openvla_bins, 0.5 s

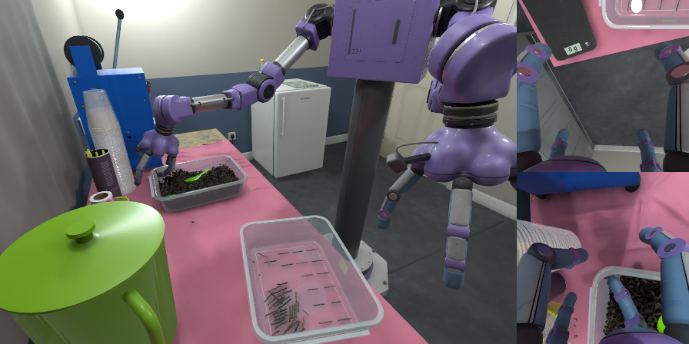R -396 -9 1008, -40 73 55, 85 52 -8, 50, tips 0 -45 179, 87 0 185, 0 24 179, -87 0 185. L 323 101 429, 15 94 32, -79 -8 60, 195, tips 0 110 179, 110 0 179, 0 -110 179, -110 0 179. Camera 1276, -1 -89 -46

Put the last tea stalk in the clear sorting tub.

127 122 126 132 125 133 63 128 128 128 122 128 128 128 128 128 134 128 128 128 128 128 128 128 128 255 128 128 128 128 128 128 128 128 128 128 128 128
